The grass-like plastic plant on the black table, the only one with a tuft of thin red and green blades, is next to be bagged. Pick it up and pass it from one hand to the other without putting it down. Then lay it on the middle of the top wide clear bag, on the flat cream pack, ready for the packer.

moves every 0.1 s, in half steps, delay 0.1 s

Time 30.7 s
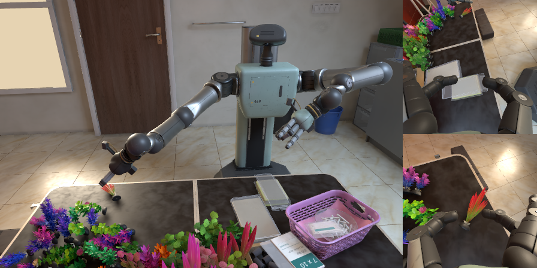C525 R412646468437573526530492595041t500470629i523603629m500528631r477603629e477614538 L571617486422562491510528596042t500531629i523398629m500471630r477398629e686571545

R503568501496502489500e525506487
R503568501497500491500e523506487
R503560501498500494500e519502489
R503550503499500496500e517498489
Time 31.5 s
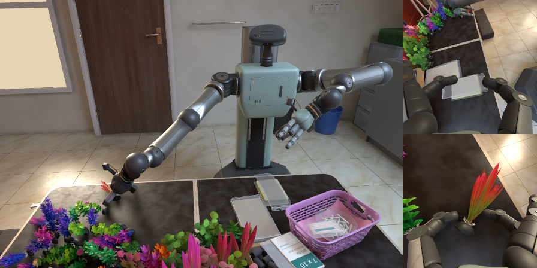C525 R411667468443578524530492595040t500471628i523603629m500528631r477603629e484615534 L571617486422562490510528596042t500531629i523398629m500471630r477398629e686571545

hold
R505504507t500505501m500496499
R507502508t500506501m500494499
hold
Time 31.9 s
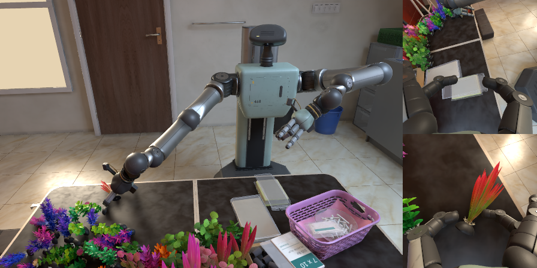C525 R412668467443579524530493595037t500473628i523603629m500527631r477603629e484616534 L571617486422562491510528596042t500531629i523398629m500471630r477398629e685571545

Rm500495500
Rm500495500
Rm500495500
Rt500502501m500495500
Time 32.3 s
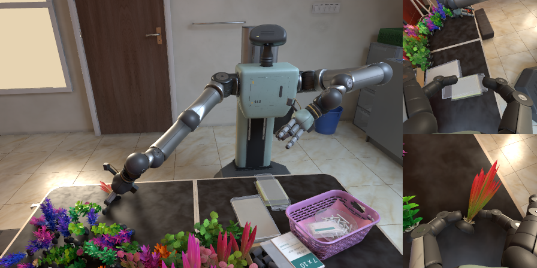C525 R412668467443579524530492595026t500477628i523603629m500521630r477603629e484617534 L571617486422562491510528596042t500531629i523398629m500471630r477398629e685571545

Rt500503501m500495500
Rt500503501m500495500
Rt500504500m500495500
Rm500495500
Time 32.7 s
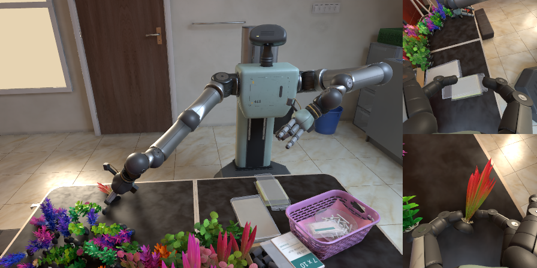C525 R412668467443579524530492595018t500479628i523603629m500515630r477603629e484617534 L571617486422562491510528596042t500531629i523398629m500471630r477398629e686571545

Rt500504500m500495500
Rm500495500
Rt500504501m500495500
Rt500504501m500495500
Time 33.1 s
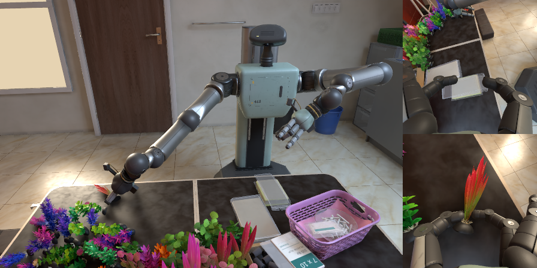C525 R412668468443579524530492595010t500482628i523603629m500510631r477603629e484617534 L571617486422562491510528596042t500531629i523398629m500471630r477398629e685571545

Rt500499501m500497500
R501496508t500500499i500498502m500498498r500498502
R501488508t500502498i500496504m500496496r500494505
R502482506t500502499i500494505r500494505
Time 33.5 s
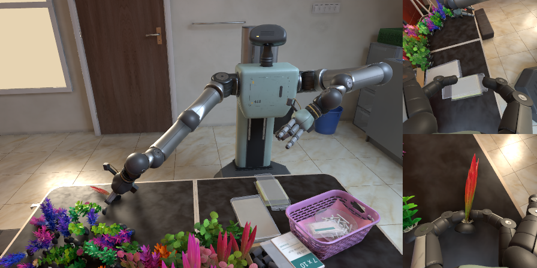C525 R412668468443579525530492595005t500484628i523602629m500506630r477602629e484617534 L571617486422562491510528596042t500531629i523398629m500471630r477398629e685571545

R503476503t500503500i500494505m500497499r500494505
R503474503t500501501i500494505m500499501r500494505
R502474506i500494505r500494505
R502474506t500502500m500498500r500496503
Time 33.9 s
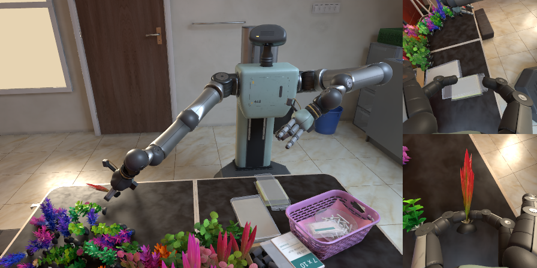C525 R412663468443579525530491595002t500485628i523596635m500505630r477595636e483617535 L571617486422562491510528596042t500531629i523398629m500471630r477398629e686571545

R501476504i500499500r500500499
R503482503i500503498m500497499r500502498
Rt500502499i500502498
Ri500499501
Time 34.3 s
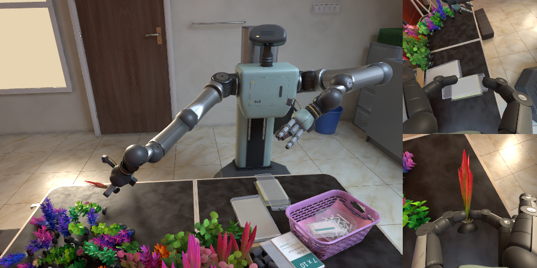C525 R412660468443579525530491595001t500486628i523594636m500505630r477590639e482616535 L571617486422562491510528596042t500531629i523398629m500471630r477398629e686571545

Ri500499501r500505496
Rt500502499i500498501
Ri500501499
hold
R502496506i500499500
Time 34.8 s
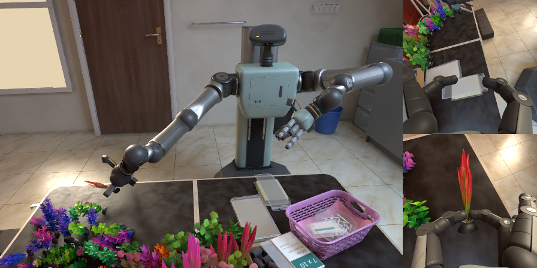C525 R412660468443579525530491595001t500486628i523593637m500505630r477591639e482616535 L571617486422562491510528596042t500531629i523398629m500471630r477398629e686571545

hold
hold
hold
Re498500501
Re492504507
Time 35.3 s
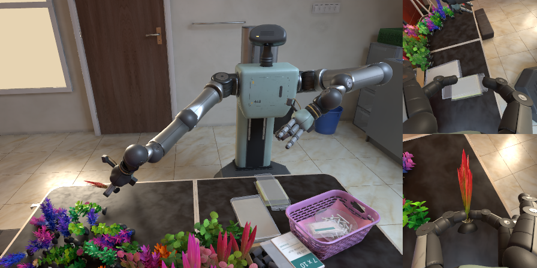C525 R412660468443579525530491595001t500486628i523591638m500505630r477591639e481616536 L571617486422562491510528596042t500531629i523398629m500471630r477398629e686571545

Re488506509
hold
R501490504e492500507
R506472504500498500500e486502509
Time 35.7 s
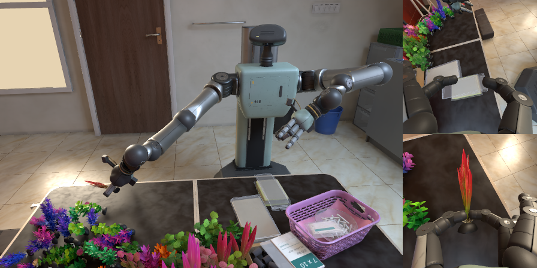C525 R412660468443578525530491595001t500486628i523591637m500505630r477591639e479618538 L571617486422562491510528596042t500531629i523398629m500471630r477398629e686571545

R509454507501494502500e482508515
R519438512502486506500e471522530
R530432517503478508500
R535442515502472512500
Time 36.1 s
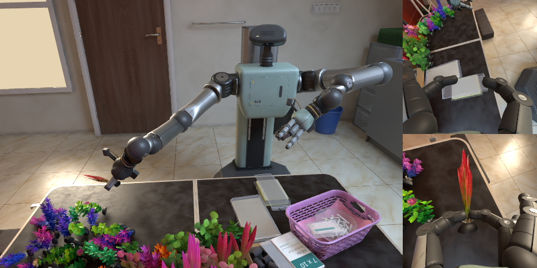C525 R414651469440577522525491596001t500486628i523591637m500505630r477591639e473621543 L571617486422562491510528596042t500531629i523398629m500471630r477398629e686571545

R536456510503468514500t500503499i500499501m500497498
R535470502503466514500i500497502m500496498r500504497
R532482495501466515500i500495503m500495498r500503498
R530490489499466515500t500502499i500497502m500497499
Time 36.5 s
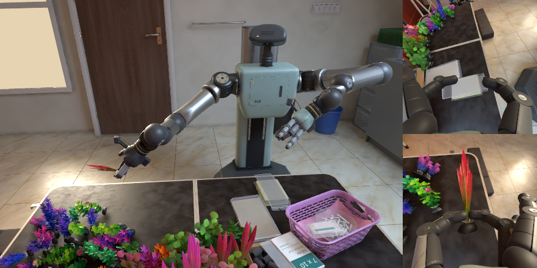C525 R421641471430570508502491600001t500486628i523591638m500505630r477591639e465628553 L571617486422562491510528596042t500531629i523398629m500471630r477398629e686571545

R529494485499464515500i500500501r500504497
R528496483499466515500i500502499
R530498483497466516500
R534500483497464514500i500502498r500502498
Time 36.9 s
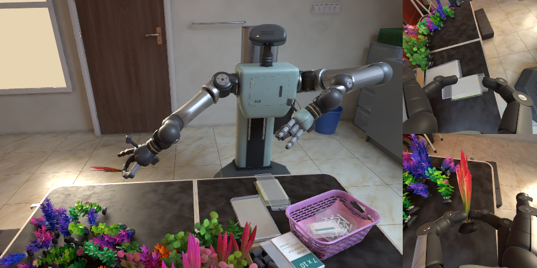C525 R428640467422560485474490596000t500486628i523589640m500505631r477593637e461634562 L571617486422562491510528596042t500531629i523398629m500471630r477398629e685571545

R536500482498464511500
R536498482498464511500
R536498482498464511500
R539498484498464511500
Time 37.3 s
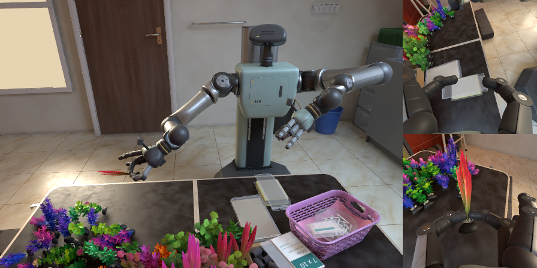C525 R436640462424552462450488586000t500486628i523591638m500505631r477591639e459638569 L571617486422562491510528596042t500531629i523398629m500471630r477398629e685571545

R543498484499462509500
R543498484500462506500
R544498486500462506500
R545496488500462504500
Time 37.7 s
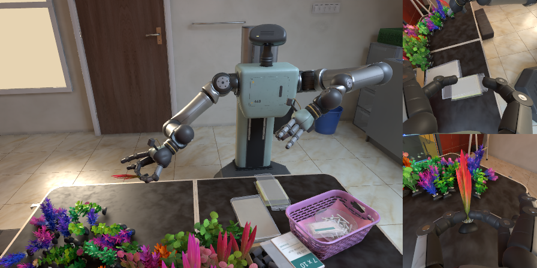C525 R444640458432548444431485571000t500486628i523591638m500505631r477591639e461644573 L571617486422562491510528596042t500531629i523398629m500471630r477398629e685571545

R547496489500460504500
R548498491500462504500e558562508
R549498495501462504500e570560500
R548496497501462504500e587558487
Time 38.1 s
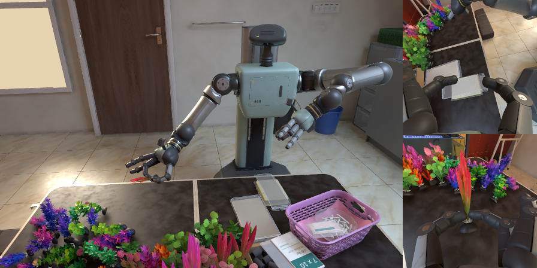C525 R454640455450546427414482548000t500486628i523591638m500505631r477591639e472658576 L571617486422562491510528596042t500531629i523398629m500471630r477398629e685571545

R550498497501462504500e600550476
R551498498501462502500i500498501m500496498e604536464
R552496502499462503500t500503499i500496502m500495497r500503497e608520452
R553498504501462504500i500495503r500502498e603502439
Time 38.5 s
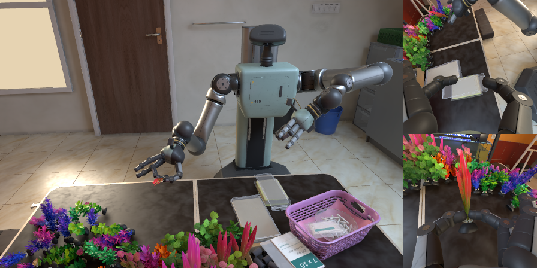C525 R465640454471545415405479521000t500486628i523591638m500504631r477591639e493669572 L571617486422562491510528596042t500531629i523398629m500471630r477398629e685571545

R553500506501462504500i500495503m500494496r500501499e589480429
R552500509501462504500t500504498i500495503r500501499e561466429
R552496509501462504500i500495503r500501499e472472470
R553496510503464503500i500495503m500494497e378484528
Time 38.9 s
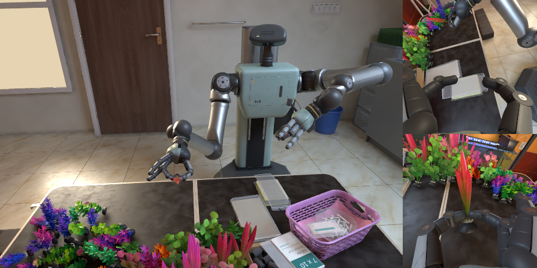C525 R477640455495544410403476494000t500487629i523585641m500504630r477587641e512666558 L571617486422562491510528596042t500531629i523398629m500471630r477398629e685571545

R550504516506464504500i500495503r500503498e357484550
R558504519506462504500e378474545
R567502520506460504500e399464533
R574500522508460504500e415458523
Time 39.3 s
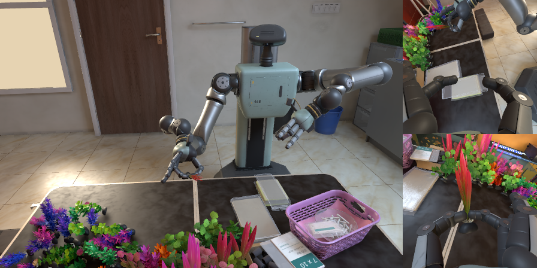C525 R489640458517546413409473468000t500487629i523580644m500504630r477585642e487662565 L571617486422562491510528596042t500531629i523398629m500471630r477398629e685571545

R575498526508462504500e430454513
R579498529508462505500e441450502
R583496529510462505500e447444494
R586496530511462507500e450436486
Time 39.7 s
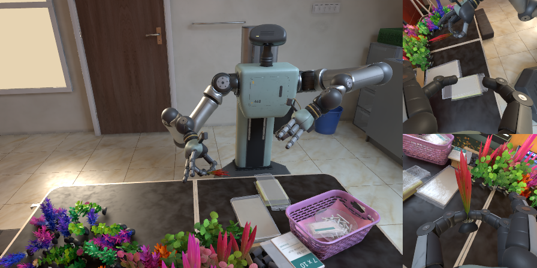C525 R507639463539551424423472442000t500487629i523579645m500504630r477586642e472653568 L571617486422562491510528596042t500531629i523398629m500471630r477398629e685571545

R590496531511462507500e454430480
R591496533514464508500e464428473
R590496535514464508500e478428463
R586494537513464506500e488432462
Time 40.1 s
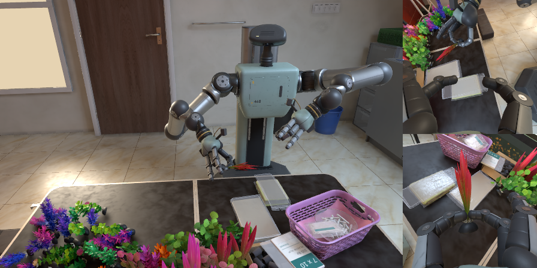C525 R527638469555559442444474421000t500487629i523579645m500504630r477586642e463639564 L571617486422562491510528596042t500531629i523398629m500471630r477398629e685571545

R584494537513464506500e499434456
R577494536513466506500e507440455
R567496533511470507500e514448457
R557494528508476505500e518458462
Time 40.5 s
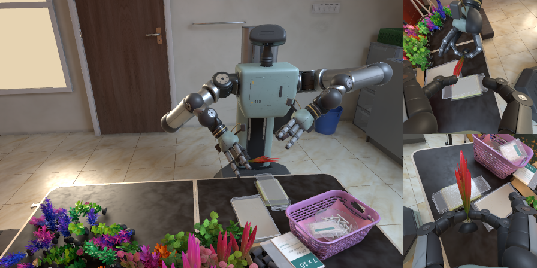C525 R545637478565567463469480407000t500487629i523579645m500504630r477586642e462625555 L571617486422562491510528596042t500531629i523398629m500471630r477398629e685571545

R545494524508480504500t500503499m500495498e516464469
R527496516505488502500t500502499i500504498m500497498r500505496e510478481
Ri500507496r500507495
Ri500509495r500508494
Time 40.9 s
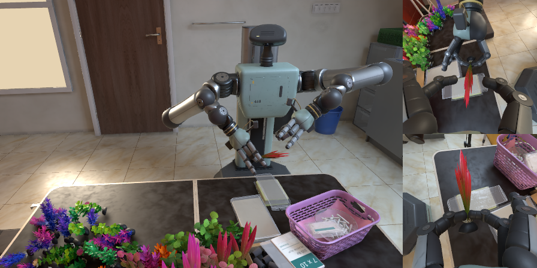C525 R555636483566571477483484403000t500487629i523579645m500504631r477586642e465618549 L571617486422562491510528596042t500531629i523398629m500471630r477398629e685571545

Ri500507496m500496498r500508494
Ri500505497r500507495
R503498501
L499502503496500500500
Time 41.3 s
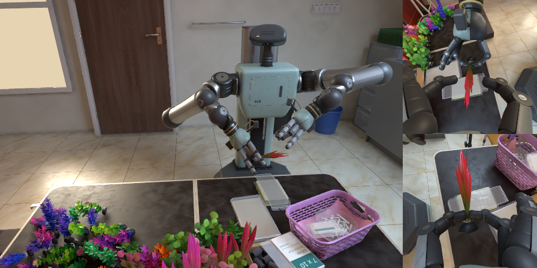C525 R555637483567571477484484403000t500487629i523588640m500505631r477590639e465618549 L571617486422562491510528596042t500531629i523398629m500471630r477398629e685571545

L495508508487498500500
L490514512478498499500
Ri500501499r500503497 L486520514472498500500
L482522515470496500500
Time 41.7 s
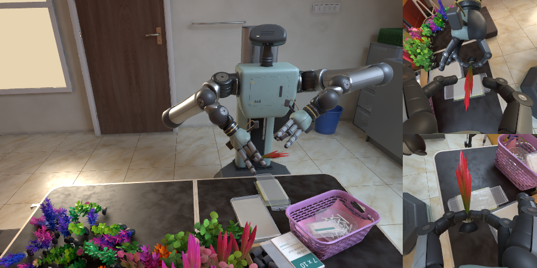C525 R555637483567571477484484403000t500487629i523589639m500505631r477593638e465618549 L570619487422561484510536593042t500531629i523398629m500471630r477398629e687572546

L483524517468496501500
L483524513468496501500e504514499
L482526504470496500500e495514493
L479530495473498501500e491526486
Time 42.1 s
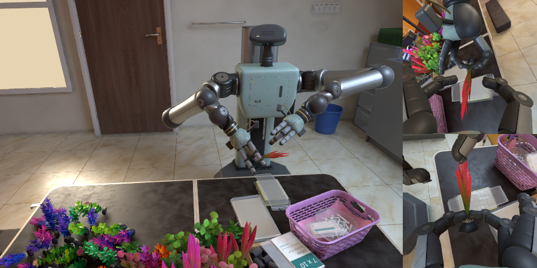C525 R555637483567571477483484403000t500487629i523590638m500505631r477591639e465618549 L566625489423555468507557582042t500531629i523398629m500471630r477398629e689575546

L479532482475500503500e485532482
L480532475482500502500
L485524476490500502500
R501498502 L491514482
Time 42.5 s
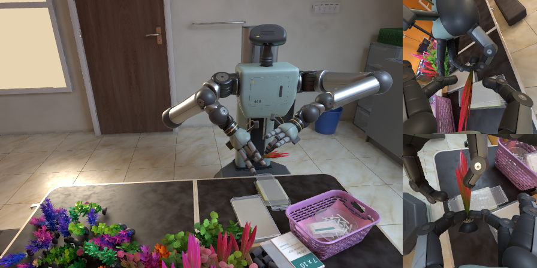C525 R555637483567571477483484403000t500487629i523590638m500505631r477591639e465618549 L561632486423548459506571570042t500531629i523398629m500471630r477398629e686581542

L497506491
hold
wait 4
L503496503
hold
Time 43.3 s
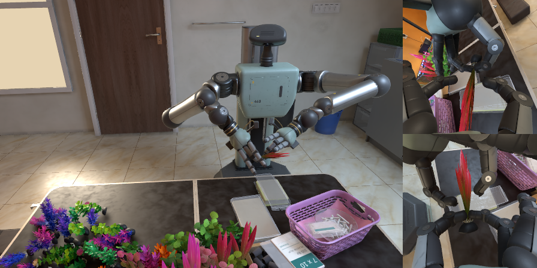C525 R555637483567571477483484403000t500487629i523590638m500505631r477591639e465618549 L560634483423547458506572570042t500531629i523398629m500471630r477398629e684583541

hold
hold
L502500499t500496500m500503500
L503504497t500494500m500505500
hold
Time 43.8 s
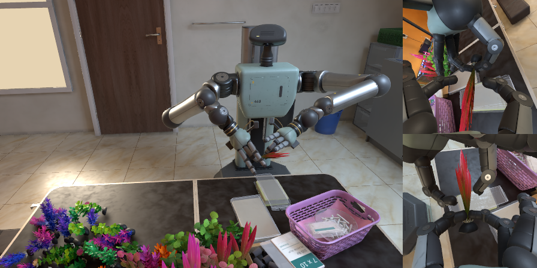C525 R555637483567571477483484403000t500487629i523590638m500505631r477591639e465618549 L560634483423547458506572570041t500531629i523398629m500471630r477398629e684583541

Lt500496500m500505500
Lt500497500m500505500
Lm500505500
Lt500497499m500505500
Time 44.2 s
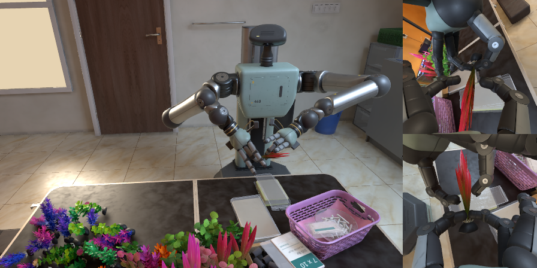C525 R555637483567571477483484403000t500487629i523590638m500505631r477591639e465618549 L560634482423547458506572570030t500525629i523398629m500477630r477398629e684583541

Lt500497499m500505500
Lt500496499m500505500
Lt500496500m500505500
Lt500496500m500505500
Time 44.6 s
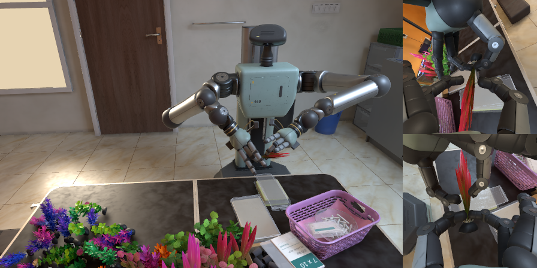C525 R555637483567571477483484403000t500487629i523590638m500505631r477591639e465618549 L560634483423547458506572570021t500522629i523398629m500483630r477398629e684583541

Lt500496500m500505500
Lt500496500m500505500
Lt500496500m500505500
Lt500496500m500505500
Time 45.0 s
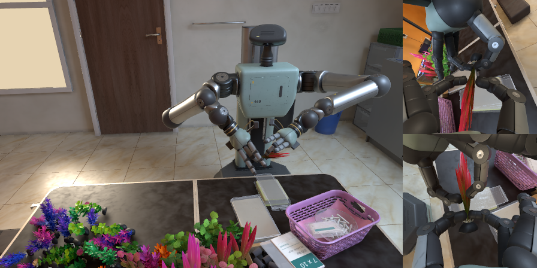C525 R555637483567571477483484403000t500487629i523590638m500505631r477591639e465618549 L560634482423547458506572570012t500518629i523398629m500489630r477398629e684583541

Lt500495500m500505500
Lt500495499m500504500
Lt500499499m500501499
Lt500498498i500502501m500504497r500502501
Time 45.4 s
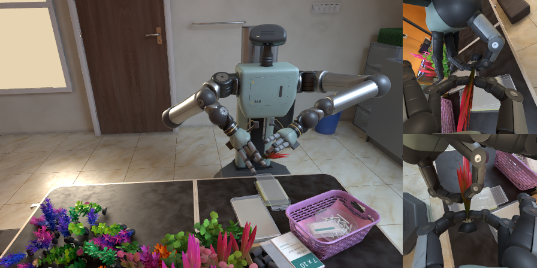C525 R555637483567571477483484403000t500487629i523590638m500505631r477591639e465618549 L560634483423547458506572570003t500514630i523398629m500493631r477398629e684583541

Lt500497497i500505504m500507495r500505504
Lt500496497i500506505m500508495r500506505
Li500506505m500507496r500506505
Rt500501500m500497498r500504497 Lt500495497i500506505m500506497r500506505
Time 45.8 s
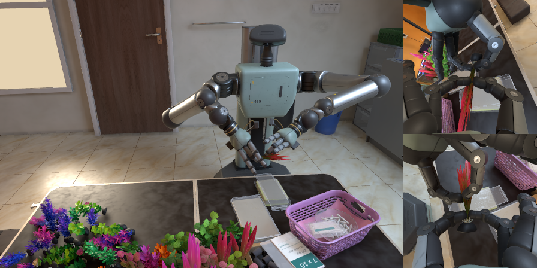C525 R555637483567571477483484403000t500487629i523590638m500505631r477591639e465618549 L560634483423547458506572570001t500514629i523402632m500496629r477402632e684583541

Rm500499499r500501499 Lt500496499i500507505m500504499r500507505
Rt500499500m500501500r500501500 Lt500498499i500507504m500502500r500507504
Lt500498499i500505503r500505503
Rm500501500 Li500504502r500504502
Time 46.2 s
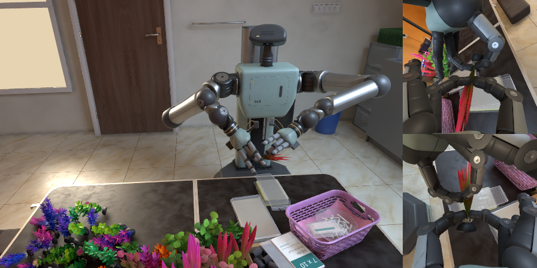C525 R555637483567571477483484403002t500486629i523590638m500505631r477590640e465618549 L560634482423547458506572570000t500513629i523410638m500496630r477410638e684583541

Rt500499500m500501500r500501500 Lt500497499m500503499
Rt500496500m500503500r500498501
Rt500493499i500504497m500509499r500503498 Li500499500r500499500
Rt500491499i500508495m500513499r500506495
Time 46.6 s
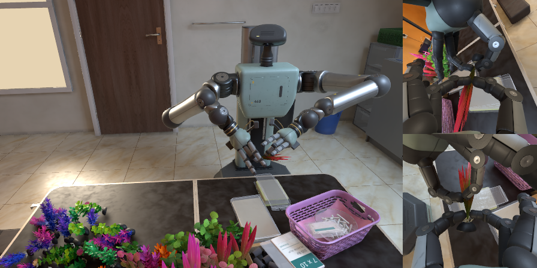C525 R555637483567571477483484403005t500484629i523590638m500507631r477591638e465618549 L560634482423547458506572570000t500513629i523413640m500495630r477413640e684583541

Rt500489501i500508495m500514500r500510493
Rt500488501i500507495m500513500r500506495 Lm500504498
Rt500488502i500505496m500512500 Lt500498499
Rt500489505m500512502r500506494 Lt500497499m500503498
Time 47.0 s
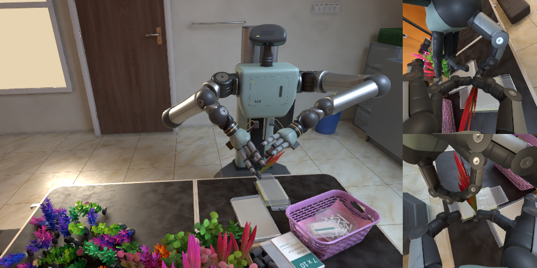C525 R555637483567571477483484403030t500474629i523599633m500521631r477596635e465618549 L560634482423547458506572570000t500512628i523412640m500497630r477412640e684583541

Rt500492504r500506495 Li500501501m500504498r500501501
Rt500496502i500501499m500505501 Lt500496498i500503501m500505497r500503501
Rt500500499 Li500503502m500506496r500503502
Rt500502498 Lt500496498i500503501r500503501
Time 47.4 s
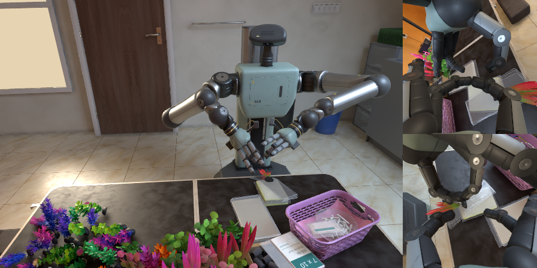C525 R555637483567571477483484403051t500464633i523602629m500532632r477602630e465618549 L560634483423547458506572570000t500511628i523413641m500497630r477413641e684583541

Rt500502498 Lt500497499i500506503m500504498r500506503
Lt500499500i500502501m500502499r500502501
Ri500502498 Li500499499m500501499r500499499
Li500495497r500495497
R501496502 L501496502t500499499i500494497r500494497
